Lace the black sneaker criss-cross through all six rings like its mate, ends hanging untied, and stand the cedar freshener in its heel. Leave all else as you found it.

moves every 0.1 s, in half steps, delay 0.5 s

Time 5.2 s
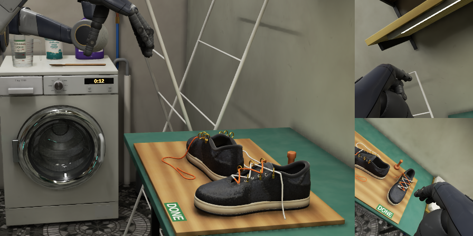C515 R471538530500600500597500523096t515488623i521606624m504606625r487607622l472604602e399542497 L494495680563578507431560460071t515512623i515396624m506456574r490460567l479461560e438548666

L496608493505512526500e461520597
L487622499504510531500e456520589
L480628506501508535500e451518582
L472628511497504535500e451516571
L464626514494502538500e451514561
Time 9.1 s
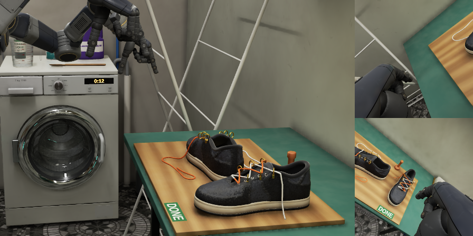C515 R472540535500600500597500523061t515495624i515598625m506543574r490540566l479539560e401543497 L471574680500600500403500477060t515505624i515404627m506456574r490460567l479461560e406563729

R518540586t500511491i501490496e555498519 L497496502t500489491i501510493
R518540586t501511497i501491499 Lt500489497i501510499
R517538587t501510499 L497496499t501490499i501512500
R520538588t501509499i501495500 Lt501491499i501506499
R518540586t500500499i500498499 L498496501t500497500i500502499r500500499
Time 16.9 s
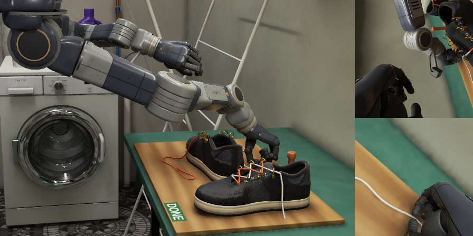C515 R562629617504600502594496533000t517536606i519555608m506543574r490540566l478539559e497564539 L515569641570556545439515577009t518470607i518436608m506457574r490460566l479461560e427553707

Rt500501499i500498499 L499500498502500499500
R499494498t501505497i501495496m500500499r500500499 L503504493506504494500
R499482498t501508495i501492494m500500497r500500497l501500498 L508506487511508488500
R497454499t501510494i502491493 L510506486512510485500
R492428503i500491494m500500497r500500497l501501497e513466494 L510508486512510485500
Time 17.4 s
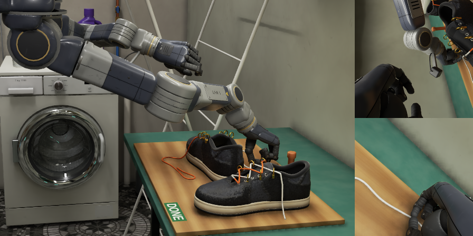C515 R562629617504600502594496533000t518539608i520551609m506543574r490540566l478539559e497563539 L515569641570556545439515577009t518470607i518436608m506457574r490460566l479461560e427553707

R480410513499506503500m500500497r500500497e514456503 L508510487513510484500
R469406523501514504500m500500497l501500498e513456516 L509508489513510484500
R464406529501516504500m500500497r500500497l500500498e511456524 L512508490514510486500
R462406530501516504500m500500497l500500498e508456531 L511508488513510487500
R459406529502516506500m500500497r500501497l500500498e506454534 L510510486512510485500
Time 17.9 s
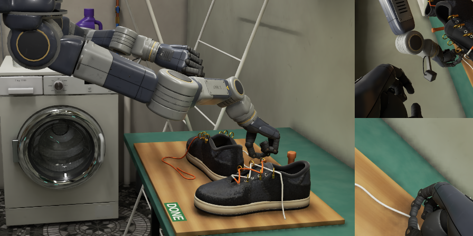C515 R562620617504600502594496533000t518539607i520551608m506543571r490540563l479539557e499559537 L518571639578544544445514583009t518470607i518436608m506457574r490460566l479461560e426558706

R459406529502516506500m500500497r500501497l500501498e504450538 L511510488513510484500
R459406529501516504500l500501498 L511508488513510484500
R459406529501516504500m500501498r500501498 L511508488512512485500
R461408528502516506500l500501499 L512508490513510487500
R461408528501516504500m500501499r499501499 L511508488514510486500
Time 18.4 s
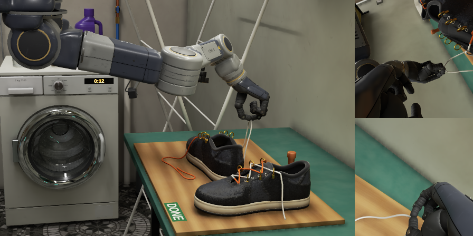C515 R552594625500600502598500519000t518539607i520551608m506544566r490540559l479540553e501547543 L522573636587526541455510589009t518470607i518436608m506457574r490460566l479461560e424564704

R461406528501516504500r499502499e483442554 L511508488513510484500
R463412527501516504500e479442555 L511508491512510485500
R477446515501510504500e484466534 L504504492
hold
R499500496500500500500
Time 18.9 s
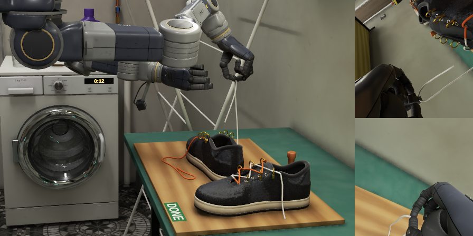C515 R541568633496600504600504503000t518539607i520551608m506545563r490542556l478541551e500534555 L526575633594509534466503594009t518470607i518436608m506457574r490460566l479461560e422571701

hold
L499498498502500499500
hold
hold
hold
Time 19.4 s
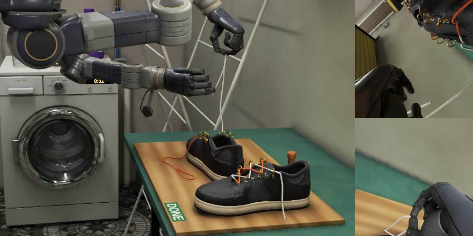C515 R536556638493600505600507495000t518539607i520551608m506545563r490543556l478542551e497525562 L528576631595501530470500595009t518470607i518436608m506457574r490460566l479461560e420576699

hold
hold
hold
hold
hold
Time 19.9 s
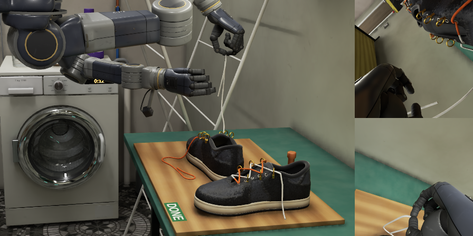C515 R536556638493600504600507495000t518539607i520551608m506545563r490543556l478542551e497525562 L528576631595500530470500595009t518470607i518436608m506457574r490460566l479461560e420576699

hold
hold
hold
hold
hold
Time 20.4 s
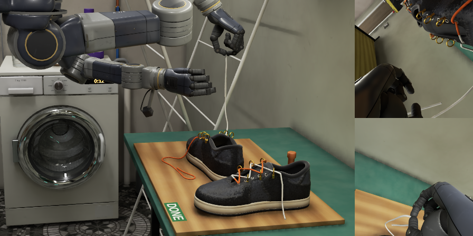C515 R536556638493600504600507495000t518539607i520551608m506545563r490543556l478542551e497526562 L528576631595500530470500595009t518470607i518436608m506457574r490460566l479461560e420576699

hold
hold
hold
hold
hold
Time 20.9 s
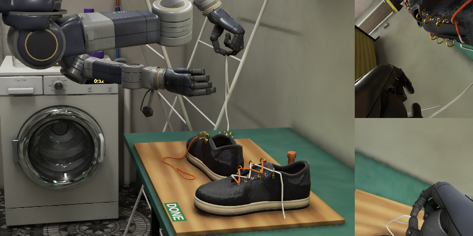C515 R536556638493600504600507495000t518539607i520551608m506545563r490543556l478542551e497526562 L528576631595500530470500595009t518470607i518436608m506457574r490460566l479461560e420576699

hold
hold
hold
hold
hold
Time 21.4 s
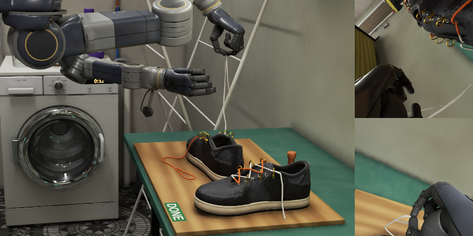C515 R536556638493600504600507495000t518539607i520551608m506545563r490543556l478542551e497526562 L528576631595500530470500595009t518470607i518436608m506457574r490460566l479461560e420576699

hold
hold
hold
hold
hold
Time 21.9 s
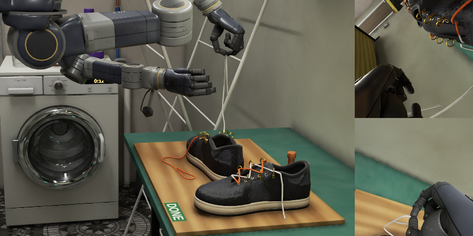C515 R536556638493600504600507495000t518539607i520551608m506545563r490543556l478542551e497526562 L528576631595500530470500595009t518470607i518436608m506457574r490460566l479461560e420576699

hold
hold
hold
hold
hold
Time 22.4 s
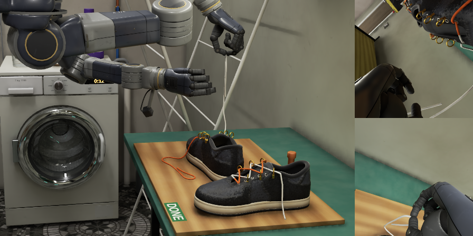C515 R536556638493600504600507495000t518539607i520551608m506545563r490543556l478542551e497526562 L528576631595500530470500595009t518470607i518436608m506457574r490460566l479461560e420576699

hold
hold
hold
hold
hold
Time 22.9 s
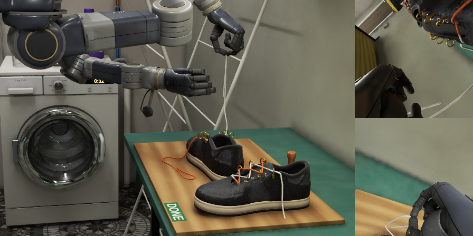C515 R536556638493600504600507495000t518539607i520551608m506545563r490543556l478542551e497526562 L528576631595500530470500595009t518470607i518436608m506457574r490460566l479461560e420576699

hold
hold
hold
hold
hold
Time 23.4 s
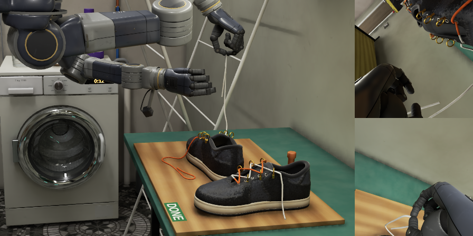C515 R536556638493600504600507495000t518539607i520551608m506545563r490543556l478542551e497526562 L528576631595500530470500595009t518470607i518436608m506457574r490460566l479461560e420576699

hold
hold
hold
hold
hold
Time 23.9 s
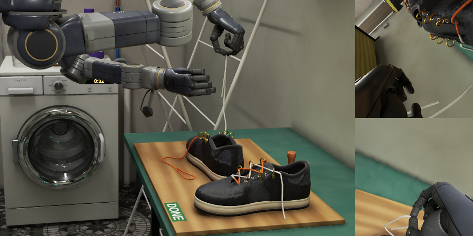C515 R536556638493600504600507495000t518539607i520551608m506545563r490543556l478542551e497526562 L528576631595500530470500595009t518470607i518436608m506457574r490460566l479461560e420576699

hold
hold
hold
hold
hold
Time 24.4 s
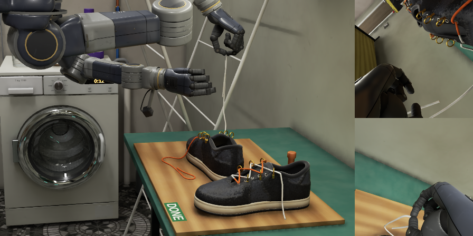C515 R536556638493600504600507495000t518539607i520551608m506545563r490543556l478542551e497526562 L528576631595500530470500595009t518470607i518436608m506457574r490460566l479461560e420576699

hold
hold
hold
hold
hold
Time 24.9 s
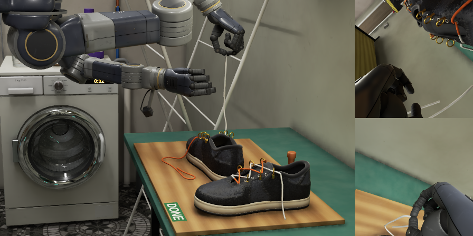C515 R536556638493600504600507495000t518539607i520551608m506545563r490543556l478542551e497526562 L528576631595500530470500595009t518470607i518436608m506457574r490460566l479461560e420576699

hold
hold
hold
hold
hold
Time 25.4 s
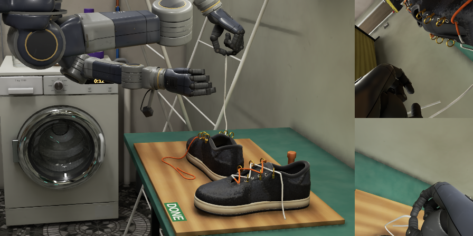C515 R536556638493600504600507495000t518539607i520551608m506545563r490543556l478542551e497526562 L528576631595500530470500595009t518470607i518436608m506457574r490460566l479461560e420576699

hold
hold
hold
hold
hold
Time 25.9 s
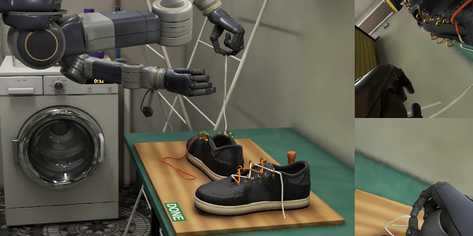C515 R536556638493600504600507495000t518539607i520551608m506545563r490543556l478542551e497526562 L528576631595500530470500595009t518470607i518436608m506457574r490460566l479461560e420576699

hold
hold
L524494511514494496500t500495500i500505500
L546488522526488492500
L544490519518490495500i501505500
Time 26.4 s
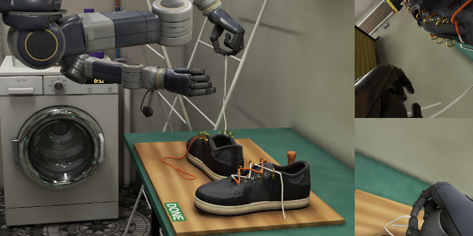C515 R536556638493600504600507495000t518539607i520551608m506545563r490543556l478542551e497526562 L528576631595500530470500595009t518470607i518436608m506457574r490460566l479461560e420576699

L531494511i501506500
L514496503
Lt500499500i500505500
L496498498t500498499i500505499
Lt500497499
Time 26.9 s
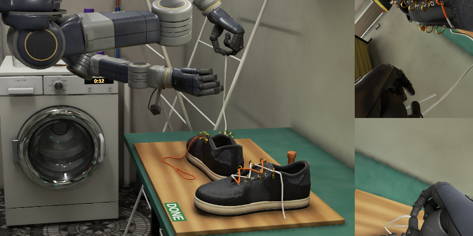C515 R536556638493600504600507495000t518539607i520551608m506545563r490543556l478542551e497526562 L535574635593493536464490593002t518465607i518440608m506457574r490460566l479461560e427571699

Lt500497500
L495498496t500496500i501504499
L482496490t500496500
L470496487t500495500i501505499e491498504
L477496491t500498498i500502498e495498503
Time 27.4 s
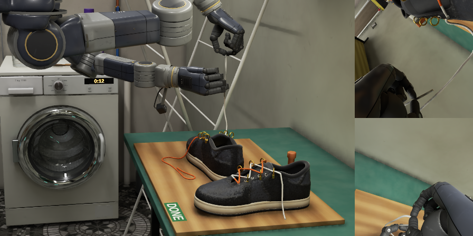C515 R536556638493600504600507495000t518539607i520551608m506545563r490543556l478542551e497525562 L537574636593493536464489593000t518463606i519448608m506457574r490460566l479461560e428571699

Lt500495497i501506496m500500498r500499498l500500499
Lt501491495i502509494m500500497r500500497l500500497
Lt501490495i502509494m500500497r500500497
Lm500500497r500500497l501500497
Lm500500497r500500497
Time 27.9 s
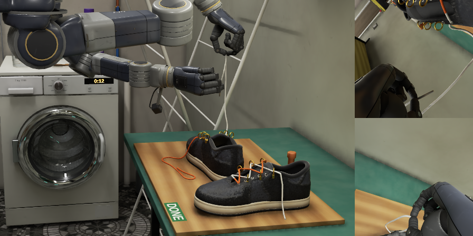C515 R536556638493600505600507495000t518539607i520551608m506545563r490543556l478542551e497525562 L533573635593493536464489593000t518461608i519448609m506457574r490460566l479461560e426571700

Lm500500497r500500497l501499498
L498498497m500500497r500500497l500500498
Lm500500497l500500498
Lm500500497r500499497l500500498
L498500497m500500497l500499498
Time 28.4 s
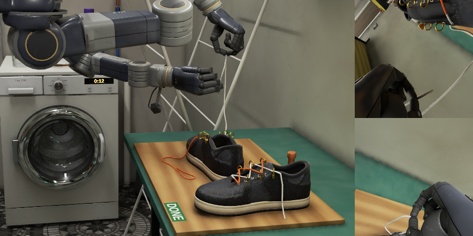C515 R536556638493600504600507495000t518539607i520551608m506545563r490543556l478542551e497526562 L533573635593493536464489593000t518461607i519448609m506457570r490460562l479461556e426571700

hold
Lm500499498r499499499l500499499
Ll500499499
Lm500499499r499499499
Lr500499499l500499499
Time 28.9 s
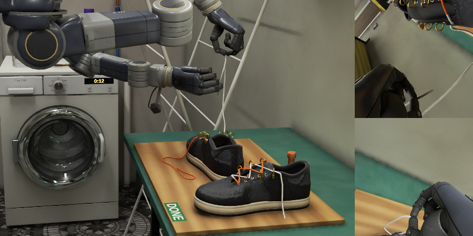C515 R536556638493600504600507495000t518539607i520551608m506545563r490543556l478542551e497526562 L533573635593493536464489593000t518461607i519448609m507457565r491459558l479460553e426571700

Lr500498499
hold
Rt501508495i501492494
Rt500503497i500498497m500499503r500498502l500500501
Rt500495499i499508499m500500506r500499503l500499503 L498496497
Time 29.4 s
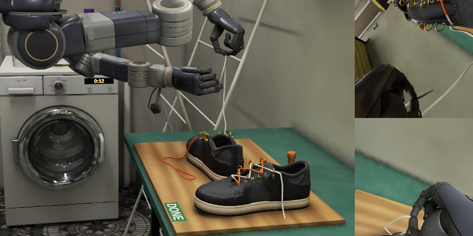C515 R536556638493600504600507495000t518539607i520551608m506545563r490543556l478542551e497526562 L533574635593493536464489593000t518461607i519448609m507455563r490458556l478459551e426571700

Rt500491500i498513500m500499510r500499506l501498507
Rt500490501r500499505l501498507
Rt500494500
Rt500498500m500500502r500500502
Rr500500502
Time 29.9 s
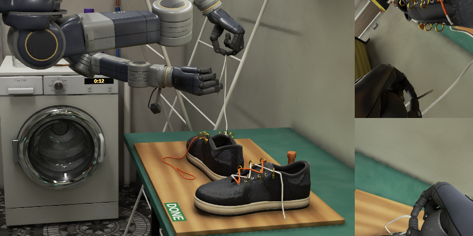C515 R536556638493600504600507495000t518537606i519555607m506544567r490542558l478541553e497526562 L533573634593493536464489593000t518461607i519448609m507455563r490457556l478458551e426571700

R494500492502500499500r500500502 L498504497493498500500
R487506477511502498500r500500502 L501516490472494497500
R477512462518502498500 L503526486453490498500
R473514455518502495500r500499501 L503530483445492503500e464594428
R472516458514500493500r500499501 L503528483443496509500e470568436
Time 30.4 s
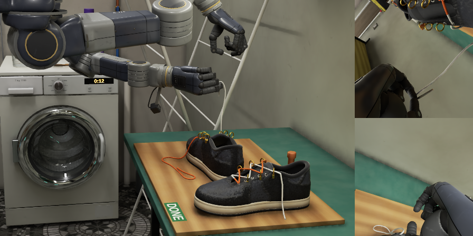C515 R536556638493600504600507495009t518530606i518564608m506543574r490541563l478539559e497526562 L533573634593493536464489593000t518461607i519448609m507455563r490457556l478458551e427571700

R473518463512500490500 L501526487446500512500e479544454
R474520464507500486500 L502524492446502516500
R475522466505498482500 L501522494449506524500
R476524468504496481500 L502520492452508529500
R476528468500496478500e500516460 L503518493454508532500
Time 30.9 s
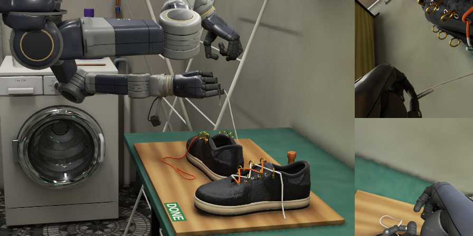C515 R531559629498598518600503495009t518530606i518564608m506543574r490540566l479539559e502532547 L534581632591512541458527586000t518461607i519448609m507455563r490457556l478458551e419592684

R477532469499498477500e499512465 L500518493457508536500
R477536469498498475500e497516471 L498516494460506541500
R476540470497498473500e497516478 L497518495462504544500
R477544469496500472500e497518485 L494520494466500546500
R480550470494502473500e499516491 L490520492470496549500
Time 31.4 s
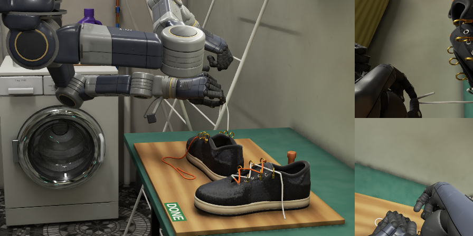C515 R525566620515596523599486497009t518530606i518564608m506543574r490540566l479539559e503539534 L535589629584549522451555568000t518461607i519448609m507455563r490457556l478458551e420590686

R479558471495502474500 L482522490475490550500
R479564471495504474500 L475524490479482552500
R480570473495508477500e496534519 L467522490483476550500e538464496
R481574474494510480500e494536528 L466522491488470547500e536480489
R483576475494512480500e491544530 L464524493491464544500e537494480
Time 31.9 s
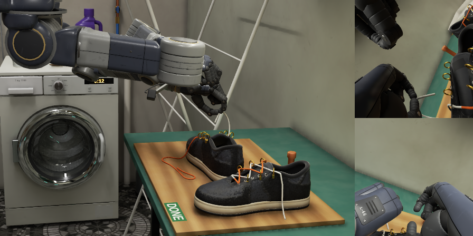C515 R521578612539590521592461498009t518530606i518564608m506543574r490540566l479539559e502543528 L533596627556583497429550549000t518461607i519448609m507455563r490457556l478458551e432569699

R486566478496510483500e488544529 L468520492495466537500
R491536489497506492500 L481510493499482520500
R497508495499502498500
hold
hold
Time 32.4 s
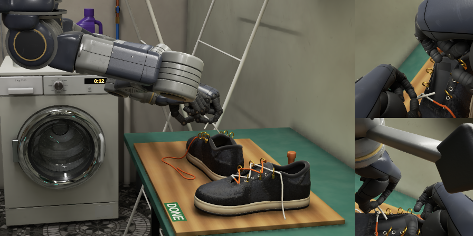C515 R516597604559580513581441494009t518530606i518564608m506543574r490540566l479539559e500554533 L523603624515598490404517520000t518461607i519449609m507455563r490457556l478458551e442561697

hold
hold
L498500501
hold
L500500500
hold
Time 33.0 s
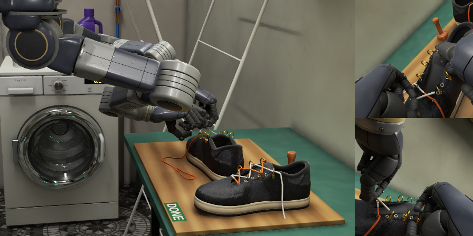C515 R516602603562578510578438493009t518530606i518564608m506543574r490540566l479539559e500557535 L521605624507599491401508513000t518461607i519449609m507455563r490457556l478458551e444561696

hold
R497500499498492494500 L495506496489490495500
R497500499498484489500 L493512493482484490500
R498500501506488494500 L492510488488490493500
R500500500513496498500 L496504486496496498500
R500500500516498502500 L497502485497500499500
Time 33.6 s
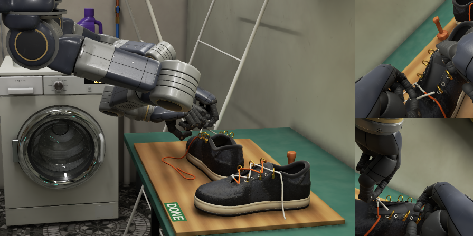C515 R516602603562578510578438493009t518530606i518564608m506543574r490540566l479539559e500557535 L521605624507599491401508513000t518461607i519449609m507455563r490457556l478458551e444561696

R501502502514498503500 L497502485496500501500
R499502503508500502500 L495502482489500502500
R499500506502502503500 L496502479484500501500
R500500507501502504500 L496502479482502502500
R502500506501502504500 L496502479485502503500e499504498
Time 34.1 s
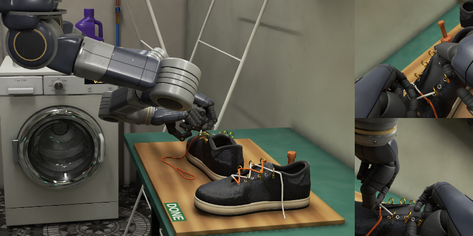C515 R516602603564574519576435496009t518530606i518564608m506543574r490540566l479539559e500556532 L520607621513598482401514504000t518461607i519449609m507455563r490457556l478458551e440568695

R499500503 L498500487492502503500e501498502
R497500499501500502500
hold
hold
R503502505494506502500t500504500i501495500
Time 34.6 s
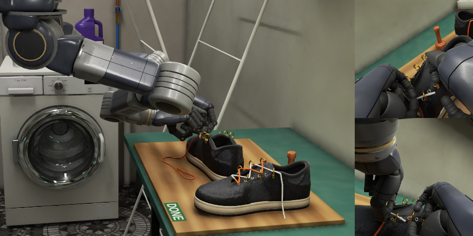C515 R516603605562575523578438492009t518530606i518564608m506543574r490540566l479539559e499558531 L520608616511595470401512503000t518461607i519449609m507455563r490457556l478458551e439571693

R507508510485512503500t500505500e500502536 L497500499
R508510512482514505500i501494500e500500543 L497500499497498499500
R508508512483514504500i500494500
R508510509487512502500t500501500i500494500 L497498499500500500500
R508512504491510501500t500502500i501494499
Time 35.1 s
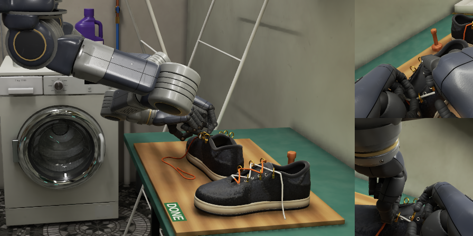C515 R516603605561576522579439491009t518530606i518564608m506543574r490540566l479539559e499558533 L520608614510594468401511504000t518461607i519449609m507455563r490457556l478458551e439571693

R504506499t500503500i501495499
Rt500503500
R499498498500500500500t500503500i500496499
Rt500504500i501495499
Rt500505499
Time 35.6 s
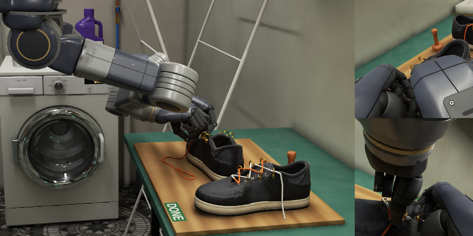C515 R519606608560580503580440490000t518535607i519555609m506543574r490540566l479539559e498560542 L519608615510594467401511503000t518461607i519449609m507455563r490457556l478458551e439572693

Rt500506499
Rt500504497i500496497
Rt500507495i500493494m500500497r500500497l500500498
Rt501510494i502490493l501500497 Lt501491495
Rm500500497r500500497 L499498498t500495496i501504496m500500502r500501502l500501501
